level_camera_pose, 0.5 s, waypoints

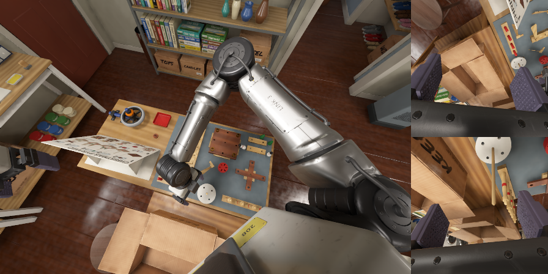R -53 559 14, 22 94 -27, 52 12 85, 94. L -416 332 37, 0 100 0, 82 0 57, 94. Base. Head -35 68. Camera 833, 0 93 38, 100 0 0
R487640254522594473552512585094 L396583259500600500582500557094 B500500500 E500500

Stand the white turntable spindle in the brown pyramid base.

R493639253534591477557499582094
